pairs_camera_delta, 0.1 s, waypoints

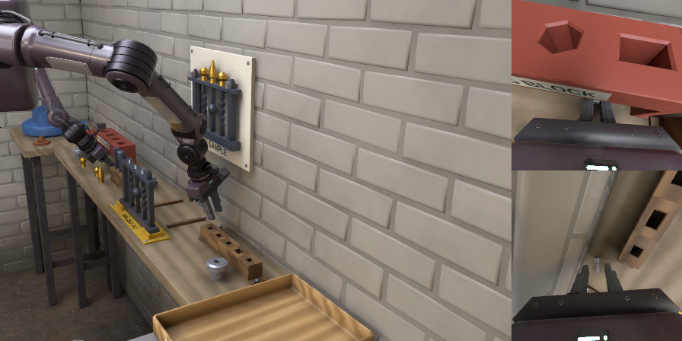R -119 119 1464, 24 84 49, -47 54 -70, 29. L -559 -17 1993, 51 59 63, 61 26 -75, 11. Base. Camera 1458, 3 -95 -31

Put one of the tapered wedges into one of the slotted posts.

R: position x=-1 y=+0 z=+0 | L: position x=-8 y=-7 z=-7 rotation rx=+0.1 ry=+0.5 rz=+0.1 grip=-11 | base forward=+0 left=+0 turn_left=+0.0
